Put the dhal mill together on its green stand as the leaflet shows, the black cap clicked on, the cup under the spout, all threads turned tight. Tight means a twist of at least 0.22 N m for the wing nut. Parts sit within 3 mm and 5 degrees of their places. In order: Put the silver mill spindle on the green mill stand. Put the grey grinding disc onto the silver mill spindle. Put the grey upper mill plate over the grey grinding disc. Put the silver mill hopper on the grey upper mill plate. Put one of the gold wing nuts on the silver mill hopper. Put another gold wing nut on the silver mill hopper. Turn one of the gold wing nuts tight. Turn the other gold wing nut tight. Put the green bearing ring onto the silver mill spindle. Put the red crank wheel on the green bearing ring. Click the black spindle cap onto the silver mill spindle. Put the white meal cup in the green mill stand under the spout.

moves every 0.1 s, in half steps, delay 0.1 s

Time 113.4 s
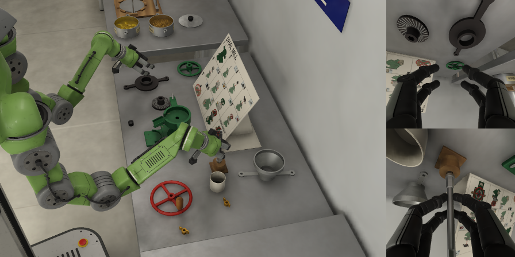C545 R527794517552571548433500574005t518489646i518510646m482505645r482495645e431776453 L452790624558572538445500584044t518530647i518470646m482470646r482530646e372782546

R484436512 L535536422495502507500
R469436529 L533536423496502508500
R455434546 L531530432495500507500
R445432556 L522524447497500505500
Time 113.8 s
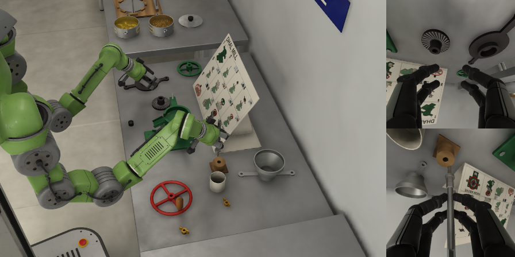C545 R523782521552571548433500574005t518489646i518510646m482505645r482495645e432773456 L459798608554576535446500584044t518530647i518470646m482470646r482530646e373784540

R441430561 L514516466
R438430564 L506506482
R437430565
R434434565
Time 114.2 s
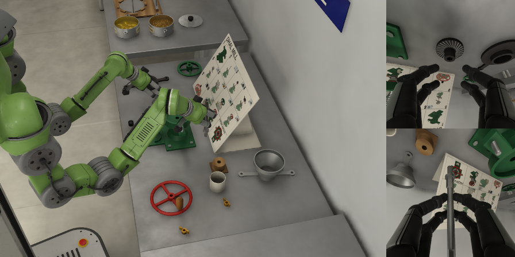C545 R511768534553570548433500574005t518489646i518510646m482505645r482495645e430768464 L462801602553577535446500584044t518530647i518470646m482470646r482530646e373784538

R435440566
R438450564500498500500
R442466559
R448486551
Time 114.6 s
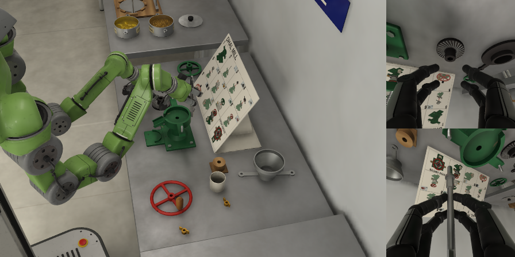C545 R497756549552571548432500574005t518489646i518510646m482505645r482495645e428762473 L462801602553577534446500584044t518530647i518470646m482470646r482530646e373784538

R455508543
R462530535
R467546529
R476558521
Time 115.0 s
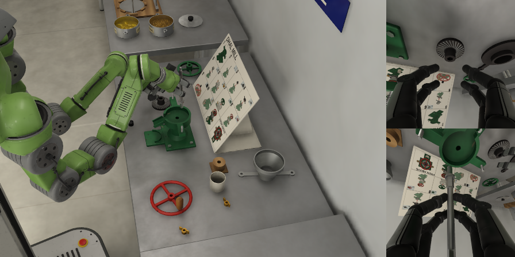C545 R490760557552571548432500574005t518489646i518510646m482505645r482495645e423764475 L462801602553577534446500584044t518530647i518470646m482470646r482530646e373784538

R484554512
R491544505
R494526499
R498512497
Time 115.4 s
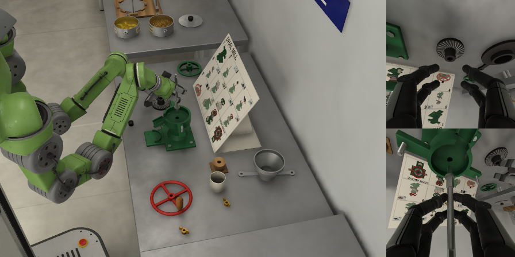C545 R487771560552571548432500573005t518489646i518510646m482505645r482495645e421768473 L462801602553577534446500584044t518530647i518470646m482470646r482530646e373784538

hold
hold
hold
R500500497
R500502497
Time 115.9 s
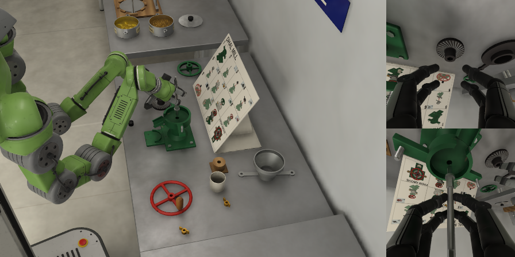C545 R487772560552571548432500573005t518489646i518510646m482505645r482495645e421768473 L462801602553577534446500584044t518530647i518470646m482470646r482530646e373784538

R500506497498498501500
R499510498
R499514496
R499516496
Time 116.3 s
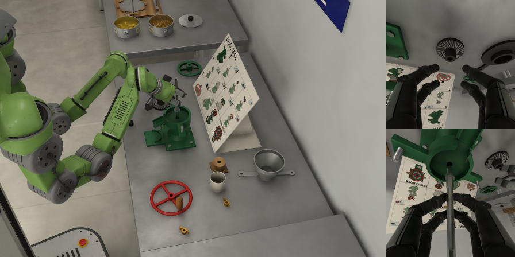C545 R487775559551571548431500573005t518489646i518510646m482505645r482495645e421769472 L462801602553577534446500584044t518530647i518470646m482470646r482530646e373784538

R498518497
R499522498
R499524498
R500524497
